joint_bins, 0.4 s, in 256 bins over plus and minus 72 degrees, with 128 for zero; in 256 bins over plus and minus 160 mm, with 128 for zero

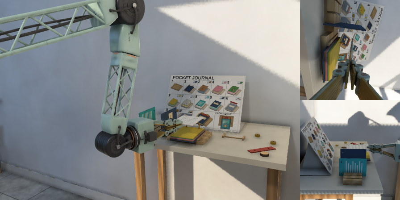R joints 18 70 126 2 -106 -90, 859 -278 95, 94 -34 -2, 2 0 100, 3. Torso joints 157. Base. Camera -139 -732 423, 85 50 -19, 50 -87 -4

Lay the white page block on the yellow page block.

128 130 126 128 127 128 0 128 128 128 128
